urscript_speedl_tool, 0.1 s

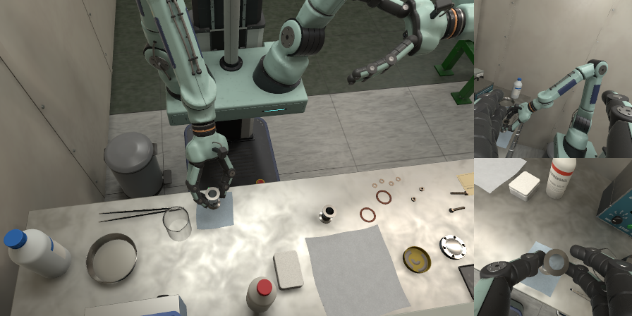R -42 861 400, 13 80 -59, -84 -22 -49, 30, tips 0 -22 177, 15 37 178, -15 24 180. L 248 463 577, -99 7 -8, -11 -42 90, 152, tips 0 92 177, 15 -91 178, -15 -91 178. Camera 1876, 2 86 51, 100 -2 0

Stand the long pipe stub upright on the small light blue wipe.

speedl(in_tool([-0.022, -0.014, 0.029, 0.00, 0.00, 0.00]), a=5) # right
rq_move(230) # right
set_thumb([0.000, 0.000, 0.000]) # right
set_index([0.000, 0.000, 0.000]) # right
set_middle([0.000, 0.000, 0.000]) # right
speedl(in_tool([0.000, 0.000, 0.000, 0.00, 0.00, 0.00]), a=5) # left
rq_move(0) # left
set_thumb([0.000, 0.000, 0.000]) # left
set_index([0.000, 0.000, 0.000]) # left
set_middle([0.000, 0.000, 0.000]) # left
